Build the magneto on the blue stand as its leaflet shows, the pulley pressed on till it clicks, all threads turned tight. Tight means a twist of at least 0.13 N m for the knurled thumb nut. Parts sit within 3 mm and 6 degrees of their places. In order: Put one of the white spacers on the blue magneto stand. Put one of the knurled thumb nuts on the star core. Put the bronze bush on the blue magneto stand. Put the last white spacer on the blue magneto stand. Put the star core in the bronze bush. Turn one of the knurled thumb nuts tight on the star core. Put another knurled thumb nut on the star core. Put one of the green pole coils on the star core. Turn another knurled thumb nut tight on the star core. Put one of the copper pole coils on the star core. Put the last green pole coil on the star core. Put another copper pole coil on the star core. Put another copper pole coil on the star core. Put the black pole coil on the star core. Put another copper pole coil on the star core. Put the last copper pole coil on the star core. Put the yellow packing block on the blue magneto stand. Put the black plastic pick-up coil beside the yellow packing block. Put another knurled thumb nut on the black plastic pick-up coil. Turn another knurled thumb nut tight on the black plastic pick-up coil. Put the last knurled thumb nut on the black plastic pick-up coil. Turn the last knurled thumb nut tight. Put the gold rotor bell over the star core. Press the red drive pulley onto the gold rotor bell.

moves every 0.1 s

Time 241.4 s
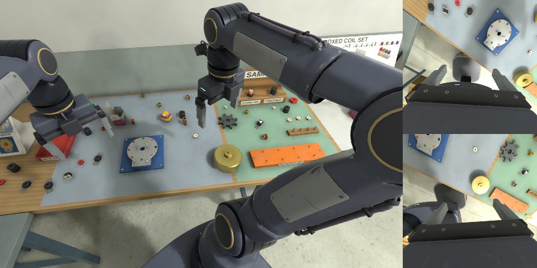C550 R511595346500600500577500564110e552534279 L426601324500600500577500564110e429537246 E460550

R500499498 L500499498
E510500
E535502
E569503
E600505
E618505
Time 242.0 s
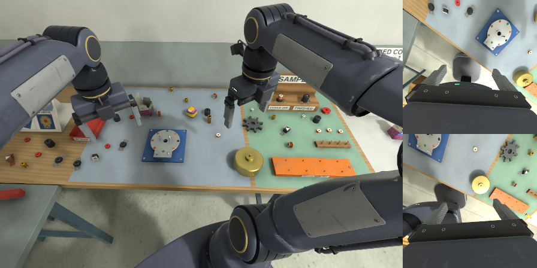C551 R536595340500600500589500545110e561534267 L448600338500600500589500545110e434536261 E473551

E616505
E596504
E561503
hold
hold
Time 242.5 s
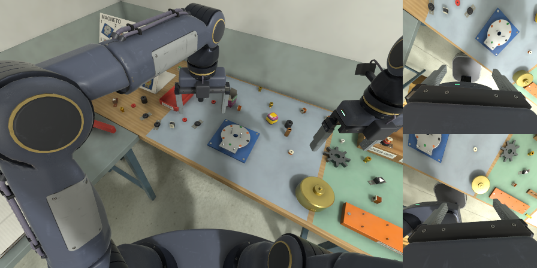C552 R580595314500600500600500502110e571534236 L499600349500600500600500502110e453536286 E499552

hold
hold
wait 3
R500496499e500496500 L500496499e500496500
R500489499e500489500 L500489499e500490500
R499481499e500482500 L499481499e500482500
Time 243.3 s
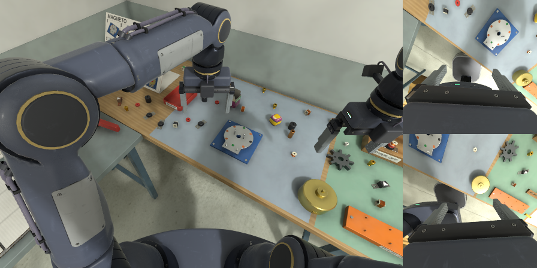C552 R582595312500600500600500500110e571534234 L502600349500600500600500500110e455536287 E500552

R499475499e500478500 L499475499e500478500
R499472499e500477500 L499472499e500477500
R499474499e500478500 L499474499e500478500
R499476499e500478500 L499476499e500478500
R499477499e500479500 L499477499e500478500
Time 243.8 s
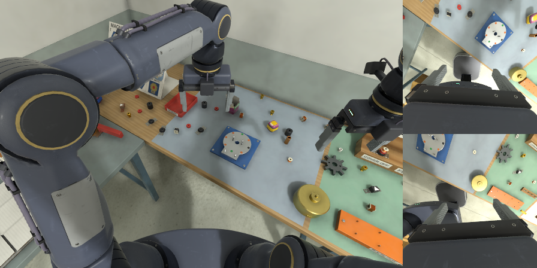C552 R582593312500600500600500500110e571534235 L502598349500600500600500500110e455536287 E500552

R499478499e500479500 L499478499e500478500
R499478498e500479500 L499479499e500479500
R499479498e500479500 L500479498e500479500
R499479499e500479500 L500479499e500479500
R499480499e500479500 L499480499e500479500
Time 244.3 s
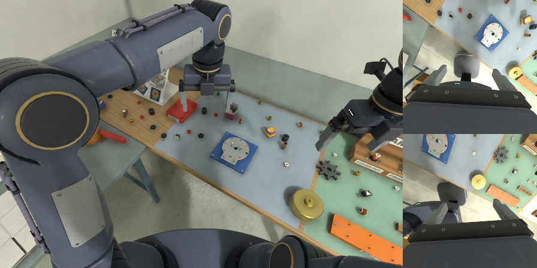C552 R581593312500600500600500500110e571534234 L502598349500600500600500500110e455536287 E500552

R499483499e500478500 L499484499e500479500
R499490498e500485500 L499490498e500485500
hold
L499499499
hold
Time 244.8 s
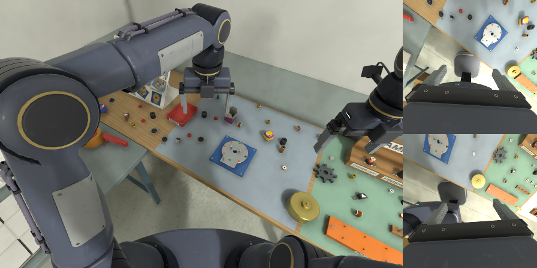C552 R581595312500600500600500500110e571534234 L502600349500600500600500500110e455536287 E500552

hold
hold
B502499496
B508498486
B515496472
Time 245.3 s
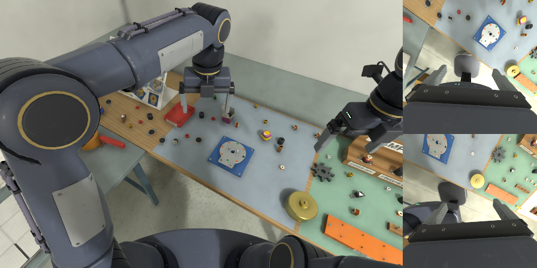C552 R581594312500600500600500500110e571534235 L502600349500600500600500500110e455536288 E500552

B523493458
B530491445
R501500501 B535489436
B538487429
B540486425
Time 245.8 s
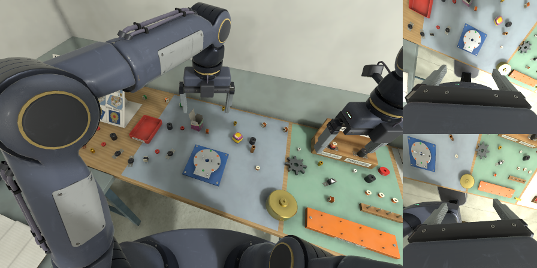C552 R582595312500600500600500500110e570534234 L502600349500600500600500500110e453536284 E500552

B540487424
B540487425
B537488432
B534489438
B529491446
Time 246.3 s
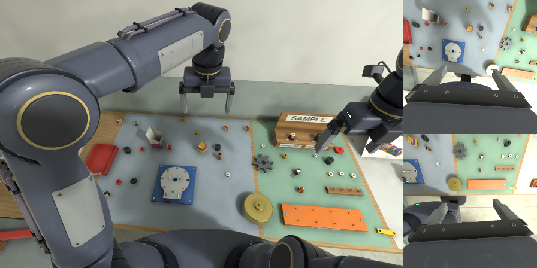C552 R582594312500600500600500500110e571534234 L502600349500600500600500500110e455536287 E500552

B520494461
B513496475
B506498489
hold
hold
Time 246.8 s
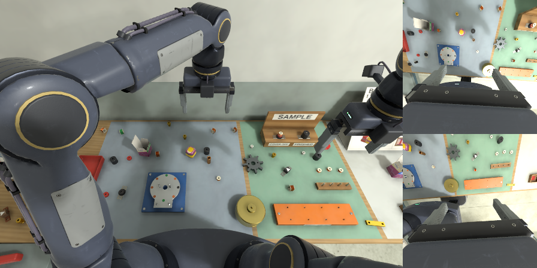C552 R581594312500600500600500500110e571534234 L502600349500600500600500500110e455536287 E500552

hold
hold
hold
hold
hold
R505512508500500500460 L492511509501500500460
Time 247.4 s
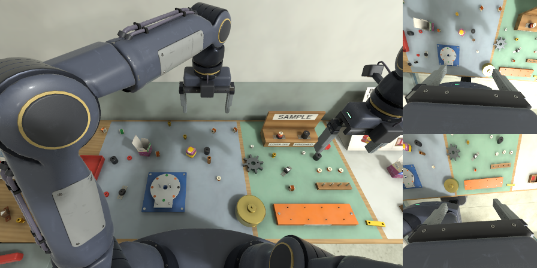C552 R581595312500600500600500500110e571534234 L502600349500600500600500500110e455536287 E500552

R511526518500500500460 L484524520502500500460
R517539528500500500460 L477536530503500500460
R520545533 L474541535504500500500
R522548534501500500460 L472544537504500500460
R523549535501500499460 L471545537504500500460
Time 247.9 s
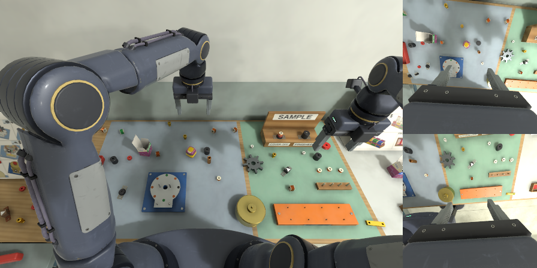C552 R591615326499600499600501500076e578534253 L491618365500600504600500500076e454541296 E500552

R522549535501500499460 L471544537504500500460
R523550535501500499460 L470545538504500500469
R523550536501500500500 L470546539504500500500
R523548535 L472544537505500499500
R523549535 L471545538505500500500
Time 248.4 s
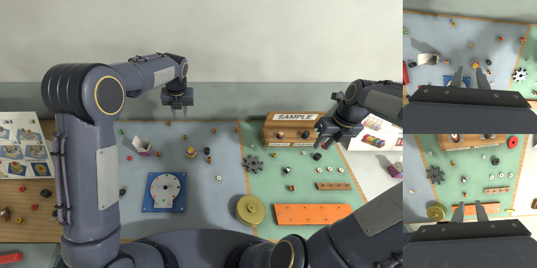C552 R603641345499600499600501500026e588543279 L476642385500599511600500500030e452552311 E500552

R523549535 L471544538505500500500
R523550536 L471545538504499500500
R523550537 L471545538504499500500
R522547535 L472544537504500500500
R520543532 L474540534504500500500
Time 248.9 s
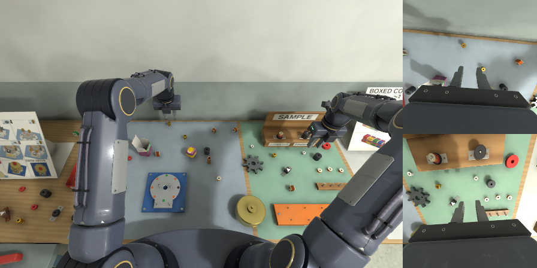C552 R613665361499600499600501500026e596564301 L463664402500599516600500500030e449571326 E500552

R515533524 L480530525504500500500
R510521515 L488518515
R505509507 L494507507502500499500
R503504504 L496504504
R501501503 L498502502501500500500
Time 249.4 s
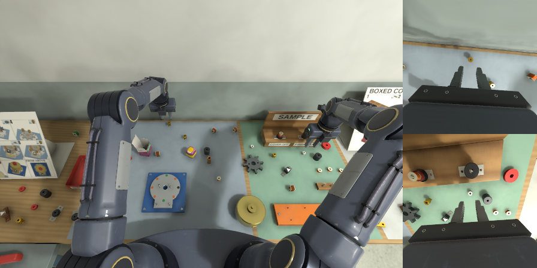C552 R620678371500600500600500500026e599576309 L456676413500598520600500500030e446583331 E500552

R500501501 L499502501
L499500500
hold
hold
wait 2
R499497498 L499498498
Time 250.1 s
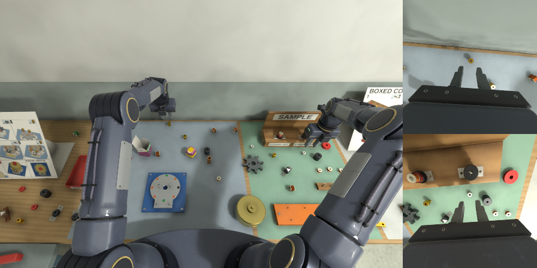C552 R620679372500600500600500500026e599576309 L456677413500598521600500500030e446583331 E500552

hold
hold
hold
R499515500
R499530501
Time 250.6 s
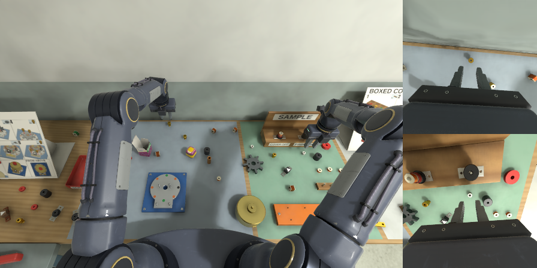C552 R620682372500600500600500500026e599577310 L456676413500598521600500500030e446583331 E500552

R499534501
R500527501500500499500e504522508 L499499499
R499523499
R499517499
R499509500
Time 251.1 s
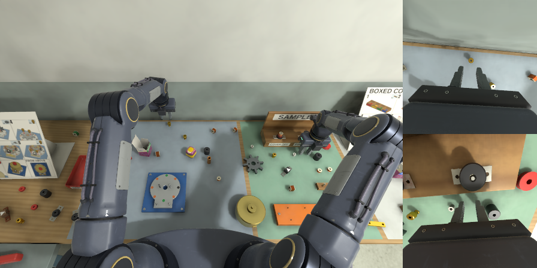C552 R620695372500600500600500500026e601587313 L455676413500598521600500500030e446583331 E500552

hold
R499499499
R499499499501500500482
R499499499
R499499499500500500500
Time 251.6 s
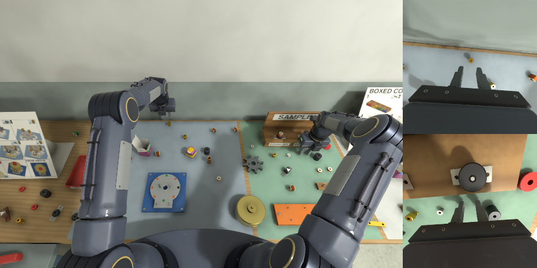C552 R620696372500600500600500500020e601588313 L455676413500598521600500500030e446583331 E500552

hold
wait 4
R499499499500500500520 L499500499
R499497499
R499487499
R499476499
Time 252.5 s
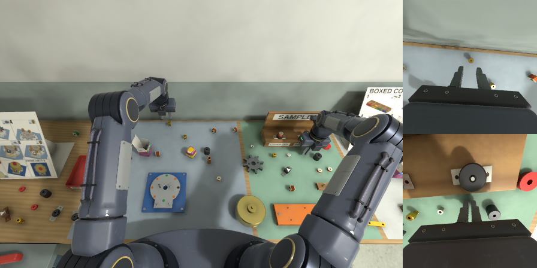C552 R620694372500600500600500500013e601587313 L455677413500598521600500500030e446583331 E500552

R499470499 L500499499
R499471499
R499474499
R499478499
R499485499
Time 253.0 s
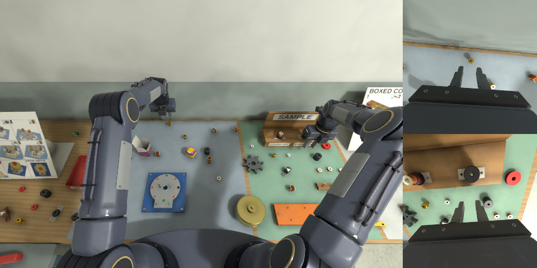C552 R620681372500600500600500500026e599578310 L456676413500598521600500500030e446583331 E500552

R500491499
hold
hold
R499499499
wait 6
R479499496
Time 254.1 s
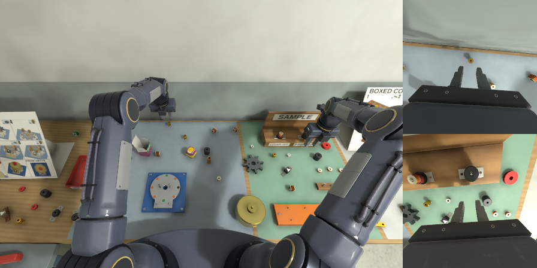C552 R620679372500600500600500500026e599577309 L456676413500598521600500500030e446583331 E500552

R461499493
R457498492
R468498493
R478499495
R487499497
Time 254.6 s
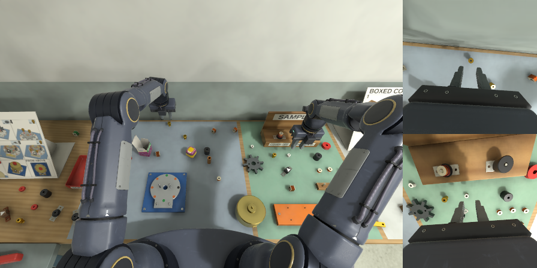C552 R603679369500600500600500500026e593570309 L456676413500598521600500500030e447583331 E500552

R493499498
R496499498 L499499499
R498499499
hold
hold
hold
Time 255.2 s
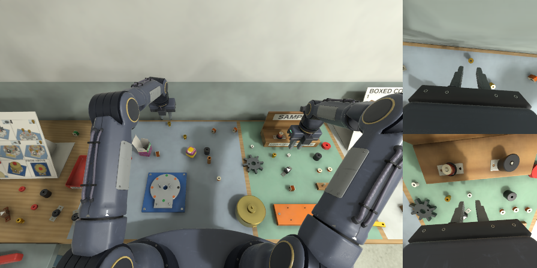C552 R601679369500600500600500500026e592569309 L456676413500598521600500500030e446583331 E500552

R499515499
R498529499
R499534499
R499527500501500500500
R499521499
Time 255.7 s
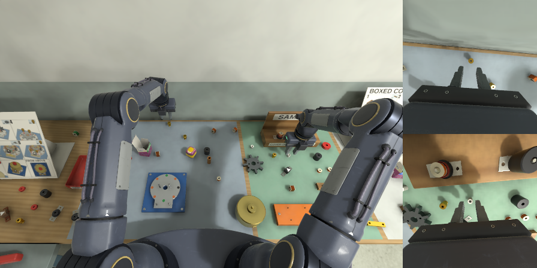C552 R601690369500600500600500500026e593577314 L455676413500598521600500500030e446583331 E500552

R499517499
R500510499
hold
hold
R499498499500500500482
hold
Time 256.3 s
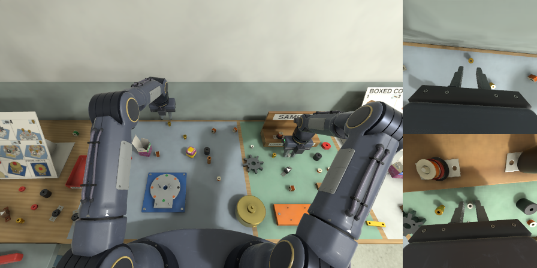C552 R601696369500600500600500500026e594580315 L456676413500598521600500500030e446583331 E500552

hold
hold
hold
hold
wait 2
R499489499
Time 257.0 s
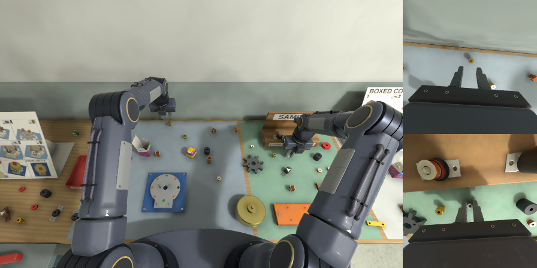C552 R601696369500600500600500500012e594580315 L456676413500598521600500500030e446583331 E500552

R499478499
R499469499
R499468499
R499471499
R500478499
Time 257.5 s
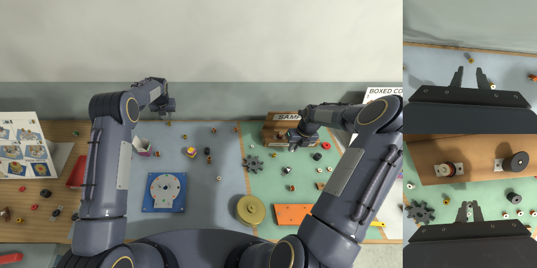C552 R601682369500600500600500500012e592571311 L456676413500598521600500500030e446583331 E500552

R500485499
R499491499
hold
hold
R500499499
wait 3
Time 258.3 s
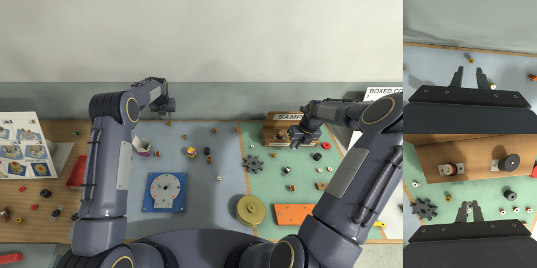C552 R601678369500600500600500500012e592569309 L456676413500598521600500500030e446583331 E500552

L500513502
L501526505
R499499500 L501531506
L501526505
L501520503
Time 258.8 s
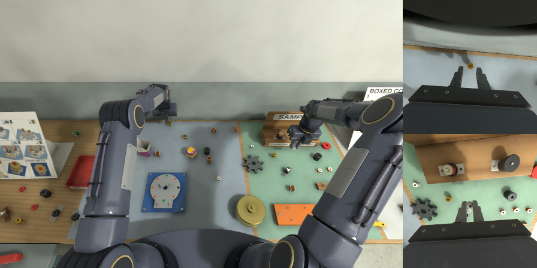C552 R601678369500600500600500500012e592569309 L456686416500598520600500500030e448593334 E500552

L500516502
L499508501
L499503500
hold
L500499498500500500478
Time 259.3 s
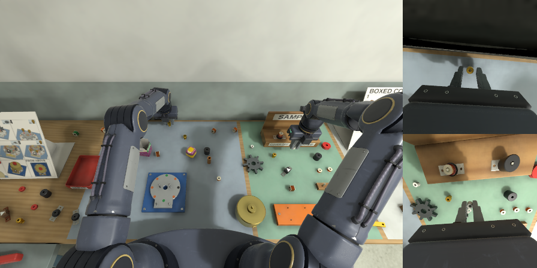C552 R601678369500600500600500500012e592569309 L456692417500598521600500500030e448598335 E500552

L500499498
hold
hold
hold
hold
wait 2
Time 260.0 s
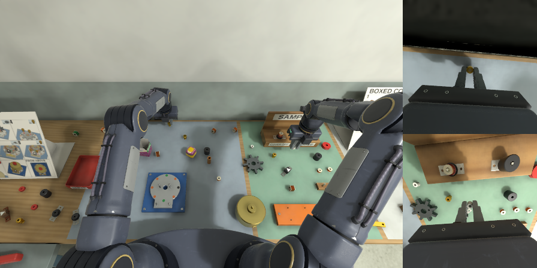C552 R601678369500600500600500500012e592569309 L456692417500598521600500500016e448598335 E500552

R485499493 L499485496
R468498487 L499469492
R452497480 L499454487
R445497477500501500500e480482498 L499451482499496499500
R441498476e477483499 L499458477498479497500
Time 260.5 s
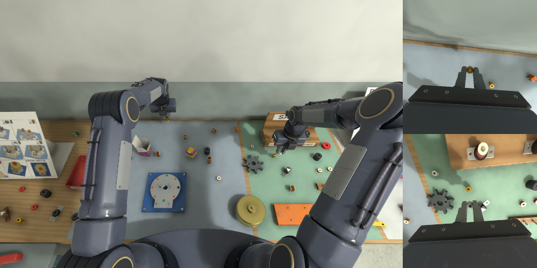C552 R581678362500600501600500499012e586562308 L456674411500598521600499505016e447582331 E500552

R440498476e474485501 L499470472496462496500
R440498475500501500500e470486502 L499478467495452495500
R441498475e469488503 L499479466495451495500
R441498476 L499480465496451495500
R440498476499501500500 L499480464496451495500
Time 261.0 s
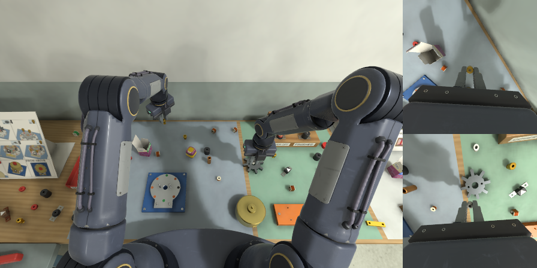C552 R553677350500600501600500498012e570554309 L456663396495599511568495573016e453565322 E500552

R441498476 L499480465495452495500
R440498475 L500479465495451494500
R440498475 L501480466496453495500
R441498476500501501500 L501484470496459496500
R442499476 L501490482497474497500
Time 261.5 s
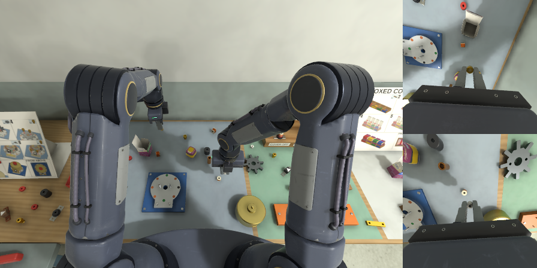C552 R519676337500600500600500496012e549550309 L456653379500600501486499599016e458554312 E500552

R447499478 L500496493
R457499482
R470499487500500500500
R486499494
R495499497
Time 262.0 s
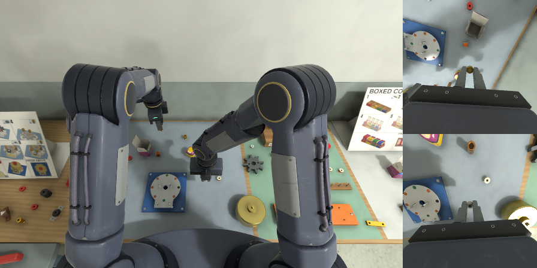C552 R503676331501600500600499496012e534550307 L456653378501600500483500599016e458553311 E500552

hold
hold
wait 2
R501500500
R502500500 L501499499
hold
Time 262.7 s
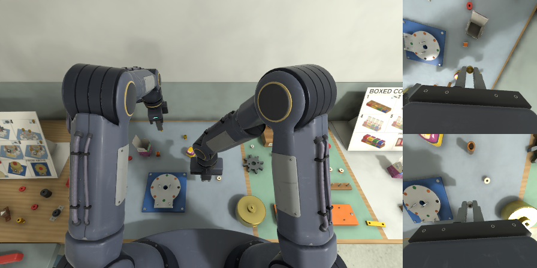C552 R503676331500600500600500496012e534550307 L457653378501600500483500599016e458553311 E500552

hold
hold
B500501500
B499509500
B498523500
B498538500
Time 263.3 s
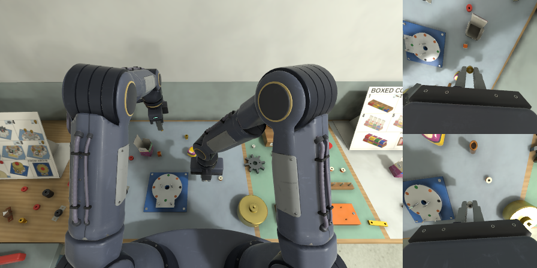C552 R503676331500600500600500496012e533550307 L456653378500600500483500599016e456553311 E500552

B497550500
B496556500
B496556500
B496549500
B497538500
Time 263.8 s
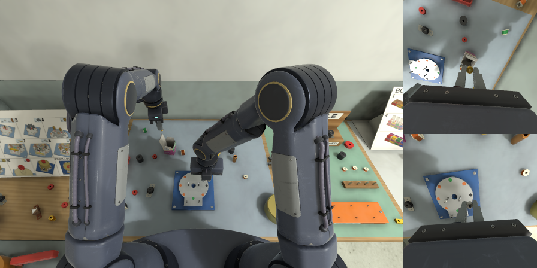C552 R504676331501600500600499496012e535550307 L457653378501600500483500599016e459553311 E500552

B498523500
hold
hold
hold
hold
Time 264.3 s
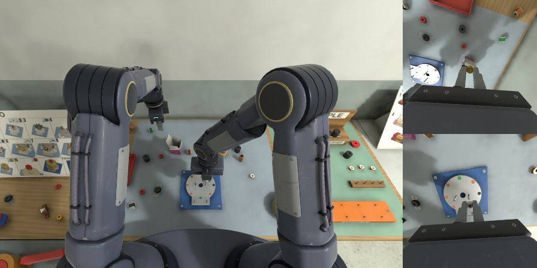C552 R504676331500600500600500496012e534550307 L457653378500600500483500599016e458553311 E500552

L497500499500499500500
hold
L501499499
hold
hold
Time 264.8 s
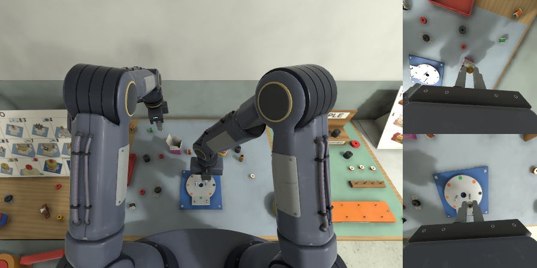C552 R503676331500600500600500496012e535550307 L457653378500600500482500598016e458553311 E500552

hold
R500505499
R500509499
R500507500
hold
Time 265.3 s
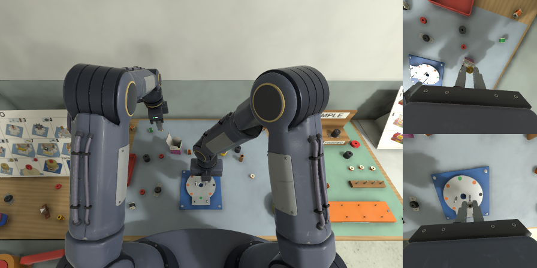C552 R503679331500600500600500496012e533552308 L457653378500600500482500598016e458553311 E500552

R500500499
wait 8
R500503500500501501500
R501506502
R501507502
R500506500501500500500
